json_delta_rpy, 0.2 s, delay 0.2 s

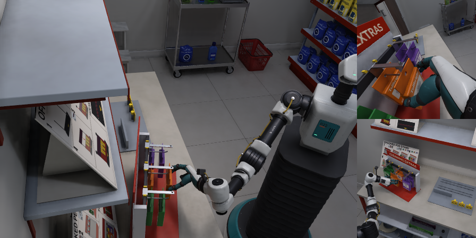R 564 -520 165, 34 -78 -53, -91 -41 2, 81, tips 15 -3 125, 24 94 126, 6 94 126, -10 42 57, -22 42 52. Base. Camera 1379 -210 1226, -71 -27 -65, -43 90 10

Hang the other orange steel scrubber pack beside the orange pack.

{"arm": {"position": {"x": 4.3, "y": -8.7, "z": -2.6}, "grip": 0.70}}
